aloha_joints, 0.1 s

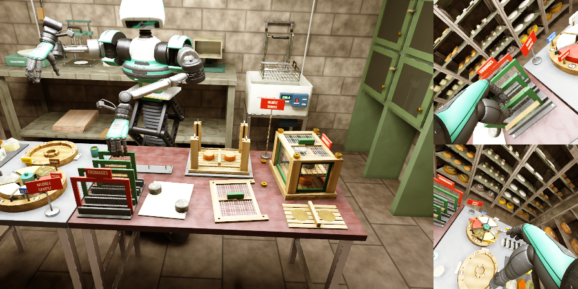R joints 90 53 -60 106 -113 93 -133, 521 -204 411, 0 0 -100, 100 -1 0, 96, tips 15 -12 123, 21 106 124, 4 106 125, -13 107 122, -28 104 102. L joints 91 36 -102 81 56 -58 67, 630 169 166, 0 0 -100, -99 -15 0, 3, tips 15 -38 125, 21 -57 126, 4 -56 125, -13 -53 122, -28 -53 109. Torso joints 328. Base. Camera 1508 832 766, -85 -24 -47, -28 96 3
[1.593, 0.634, -1.786, 1.412, 0.980, -1.008, 1.173, 0.03, 0.015, -0.038, 0.125, 0.021, -0.057, 0.126, 0.004, -0.056, 0.125, -0.013, -0.053, 0.122, -0.028, -0.053, 0.109, 1.568, 0.918, -1.048, 1.849, -1.975, 1.624, -2.322, 1.00, 0.015, -0.012, 0.123, 0.021, 0.106, 0.124, 0.004, 0.106, 0.125, -0.013, 0.107, 0.122, -0.028, 0.104, 0.102, 0.328, 0.000, 0.000, 0.000]

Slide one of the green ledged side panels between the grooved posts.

[1.633, 0.660, -1.760, 1.454, 1.000, -1.061, 1.162, 0.01, 0.016, -0.054, 0.119, 0.020, -0.049, 0.123, 0.004, -0.052, 0.124, -0.012, -0.049, 0.120, -0.028, -0.053, 0.109, 1.568, 0.919, -1.048, 1.851, -1.975, 1.624, -2.322, 1.00, 0.015, -0.012, 0.123, 0.021, 0.106, 0.124, 0.004, 0.106, 0.125, -0.013, 0.107, 0.122, -0.028, 0.104, 0.102, 0.328, 0.000, 0.000, 0.000]
